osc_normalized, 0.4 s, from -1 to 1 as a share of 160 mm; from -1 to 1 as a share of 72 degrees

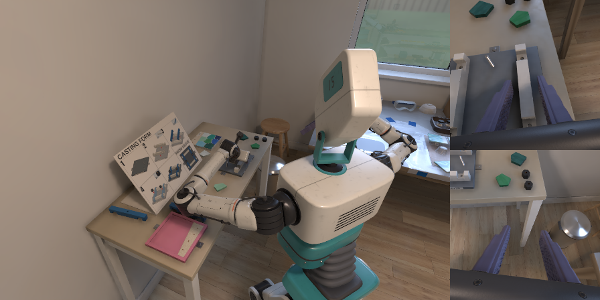R 503 -325 161, 58 27 -77, 42 -91 0, 50. L 568 17 34, 42 -54 -73, -79 -62 0, 42. Base. Camera -355 582 844, 74 -37 -57, -45 -89 0

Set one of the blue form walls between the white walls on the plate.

[0.000, 0.000, 0.000, 0.000, 0.000, 0.000, 0.22, -0.026, 0.037, 0.125, 0.000, 0.000, 0.000, 0.40, 0.000, 0.000, 0.000]
